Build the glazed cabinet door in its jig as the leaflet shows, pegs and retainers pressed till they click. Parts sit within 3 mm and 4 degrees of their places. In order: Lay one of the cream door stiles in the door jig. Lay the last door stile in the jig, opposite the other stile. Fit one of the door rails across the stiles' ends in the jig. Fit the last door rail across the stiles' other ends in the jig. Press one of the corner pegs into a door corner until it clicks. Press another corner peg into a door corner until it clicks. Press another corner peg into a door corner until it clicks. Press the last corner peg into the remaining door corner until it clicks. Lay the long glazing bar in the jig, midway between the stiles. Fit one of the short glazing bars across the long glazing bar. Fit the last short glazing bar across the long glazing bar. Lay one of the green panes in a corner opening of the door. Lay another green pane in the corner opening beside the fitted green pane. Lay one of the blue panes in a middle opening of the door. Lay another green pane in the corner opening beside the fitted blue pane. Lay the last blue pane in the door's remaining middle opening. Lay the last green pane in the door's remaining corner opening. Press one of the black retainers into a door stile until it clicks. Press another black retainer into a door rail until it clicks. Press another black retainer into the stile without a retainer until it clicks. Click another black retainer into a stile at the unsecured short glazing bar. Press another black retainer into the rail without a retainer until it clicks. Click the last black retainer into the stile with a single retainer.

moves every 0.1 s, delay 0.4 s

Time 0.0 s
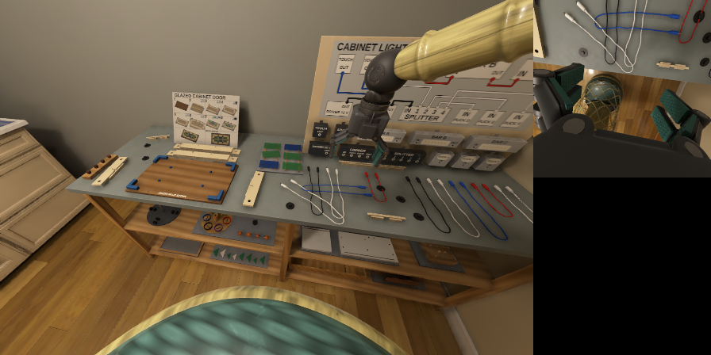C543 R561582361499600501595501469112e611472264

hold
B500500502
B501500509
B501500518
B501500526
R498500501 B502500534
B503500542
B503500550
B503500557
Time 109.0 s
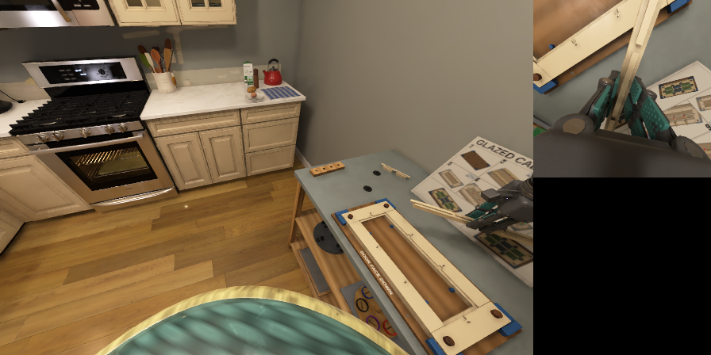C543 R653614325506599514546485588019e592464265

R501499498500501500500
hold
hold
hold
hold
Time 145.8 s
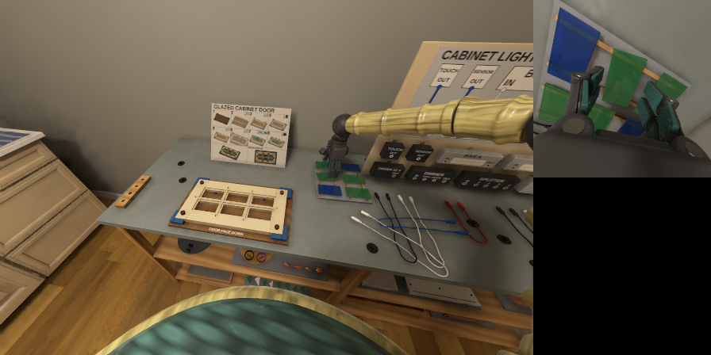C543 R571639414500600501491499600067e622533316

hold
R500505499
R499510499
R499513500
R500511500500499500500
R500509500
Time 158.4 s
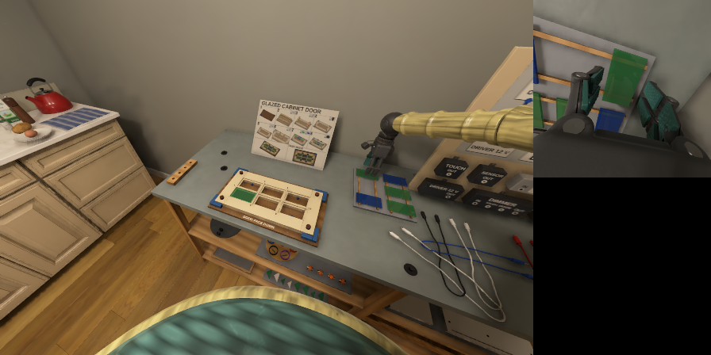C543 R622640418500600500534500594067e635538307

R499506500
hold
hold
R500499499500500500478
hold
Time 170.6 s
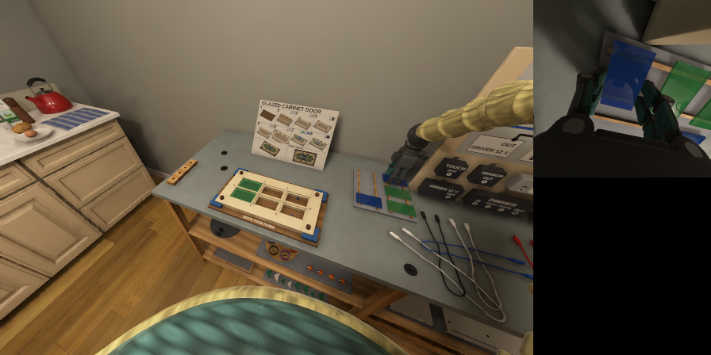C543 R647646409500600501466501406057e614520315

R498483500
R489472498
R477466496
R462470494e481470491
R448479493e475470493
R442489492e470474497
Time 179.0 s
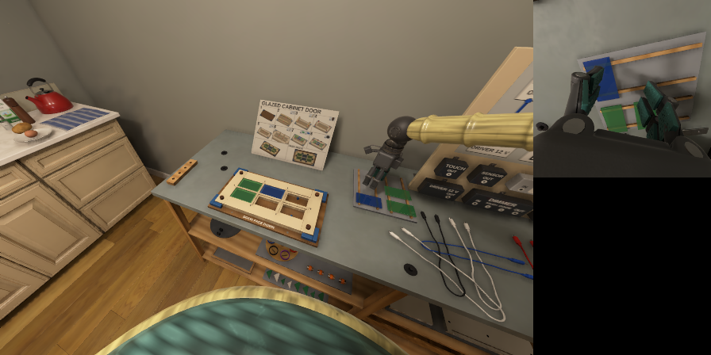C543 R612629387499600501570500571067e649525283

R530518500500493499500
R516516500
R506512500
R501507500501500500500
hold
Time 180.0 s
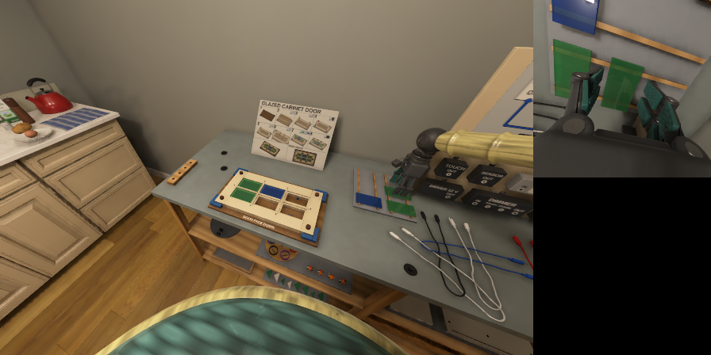C543 R640640387499600501535499594067e659538276

R498499501
hold
hold
hold
R500505499
R499510499
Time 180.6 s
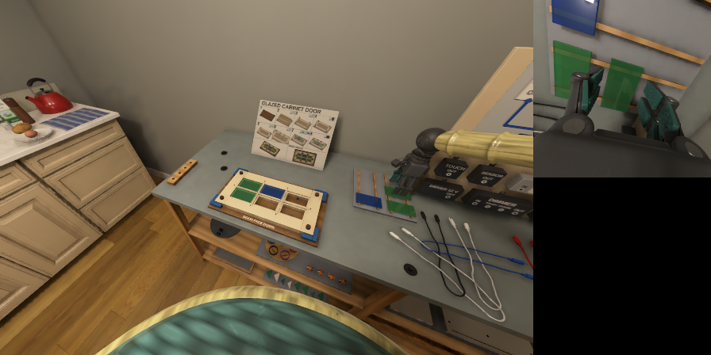C543 R640639387500600501535499594067e659538276

R499511500
R499510500
R499508500e501506502
R500506500e501506502
R500503500e501503500
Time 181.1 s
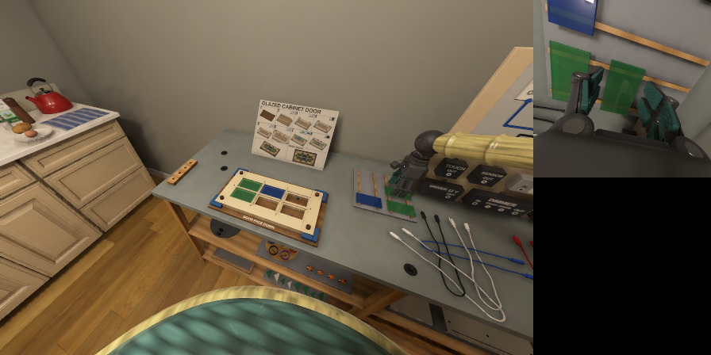C543 R640643387500600501535499594067e659539277

hold
hold
R499499500500500500478
hold
hold
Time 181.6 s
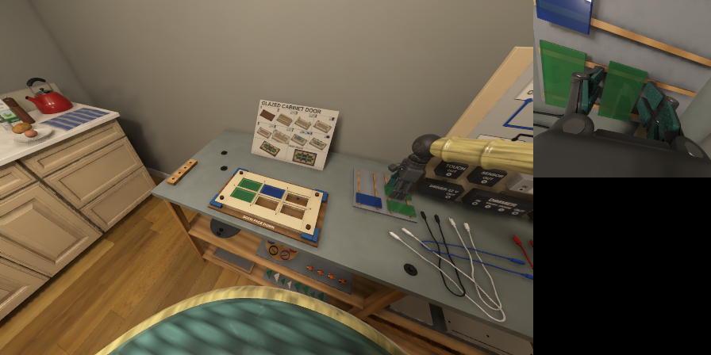C543 R640646387500600501535499594067e659541278

hold
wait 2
R500492500
R497482500
R487471499
R475466497e495482497
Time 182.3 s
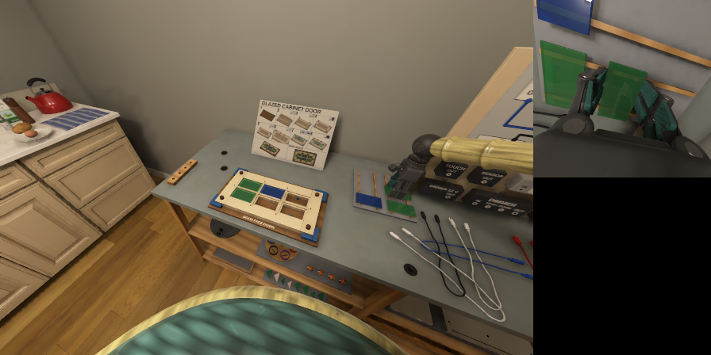C543 R640646387499600501535499594057e659541278

R459471496e492482502
R446480495e489483507
R439490494e487485512
R438495494499501500500e485487516
R438499494e483488519
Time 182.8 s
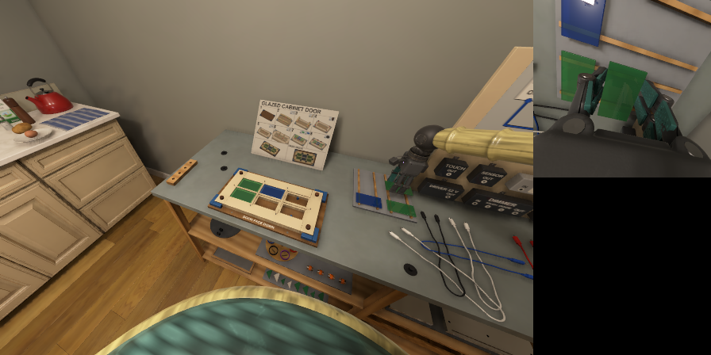C543 R633633387500600502535499594057e657533276

R437500494e481489520
R437500494500501501500e479489521
R438500494e477489522
R438499494e475489524
R438499495e473490525
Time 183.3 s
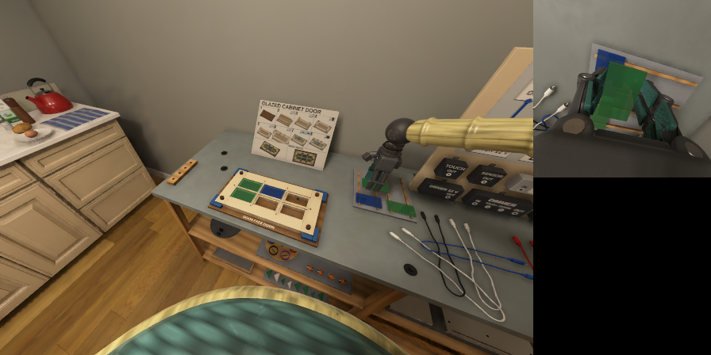C543 R603629384500600501536499593057e650527283

R438499495500501501500e470490526
R438500494e469492526
R438501494e467492526
R439503494e464494527
R443508495e464497526
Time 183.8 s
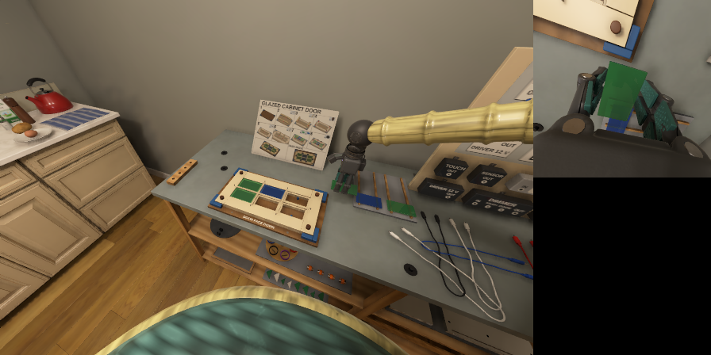C543 R569629381500600501536499593057e637520295

R449513495500501500500e466501525
R463518496e475506521
R477520498
R489516499
R496510500
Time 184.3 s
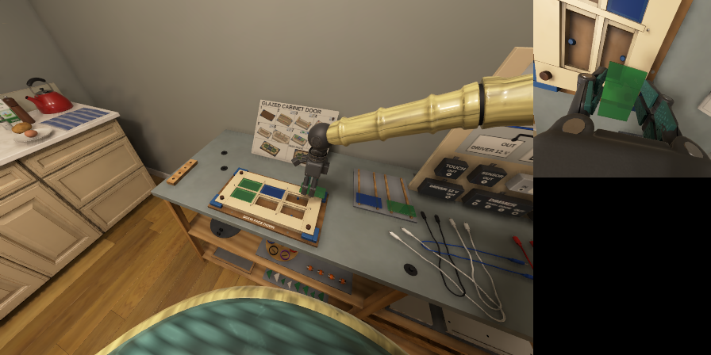C543 R534632377500600501537500593057e614516312

R499505500
hold
hold
hold
hold
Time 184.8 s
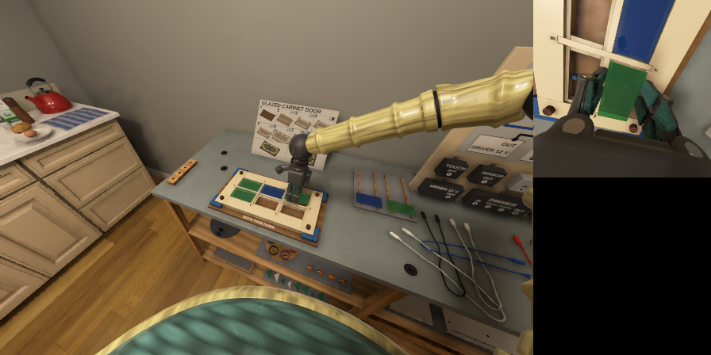C543 R524640376499600501538500592057e609519317

hold
R501500499
hold
hold
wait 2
R499501500
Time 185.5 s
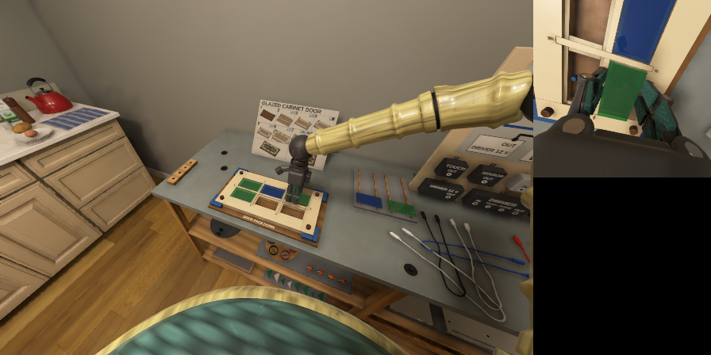C543 R525640376499600501538500592057e609519317

R499502500
R500503500
R500503500
R500503500
R499502500
R499501500
R500500500
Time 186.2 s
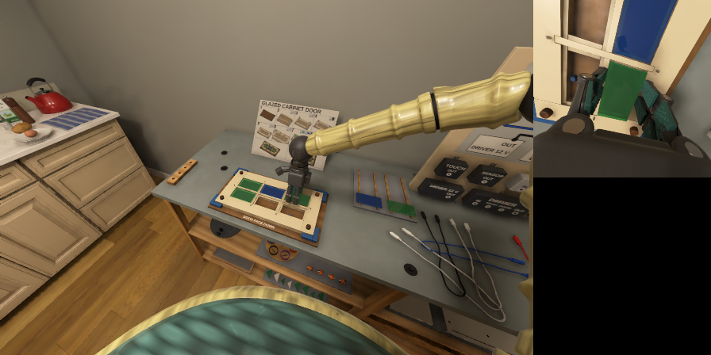C543 R525641376499600501538500592057e608520318

hold
hold
hold
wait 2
R500500500500500500510
hold
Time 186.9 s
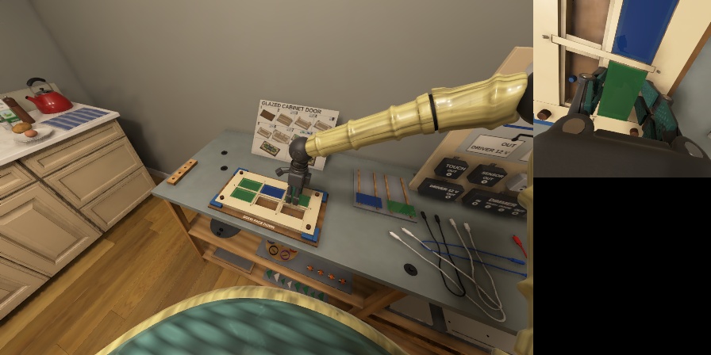C543 R525642376499600501538500592057e608520318

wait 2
R499497500
R500490500
R506483500
R518478499
R532477499e526492478
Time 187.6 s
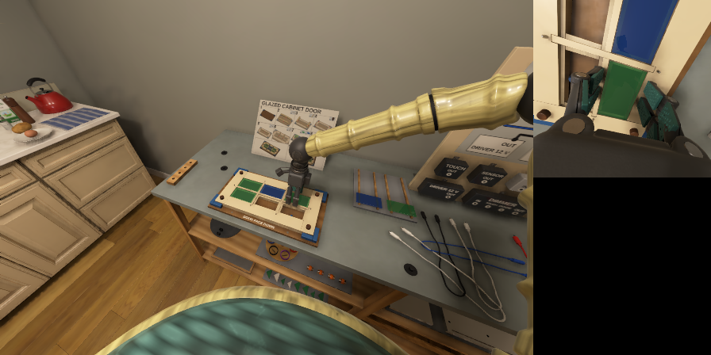C543 R525642376499600501538500592067e608520318

R544482499e534497474
R550489500500499500500e536501473
R552494500e535503473
R553497499e533505474
R553499499500499500500e531506474
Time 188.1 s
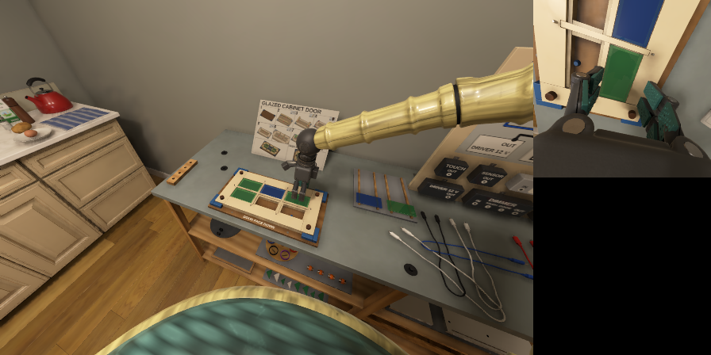C543 R535632376499600501538499592067e619516309

R553500500e529507474
R553500500499499499500e527509475
R553500499499499499500e526509475
R552501500500499499500e524509476
R552503500e523510476
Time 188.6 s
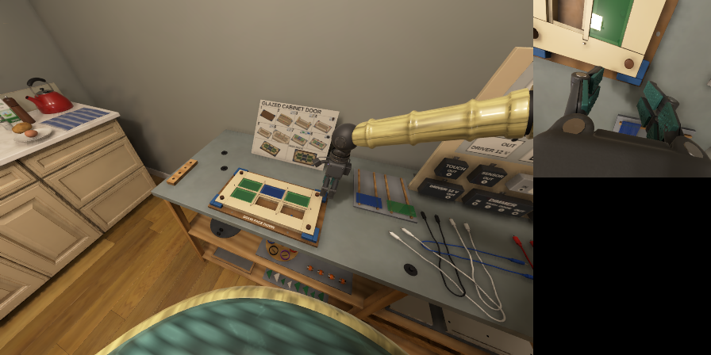C543 R564630376499600501536499593067e637519294

R550507500e520512479
R545511500500499500500
R534516499
R522517500500500499500
R509513500
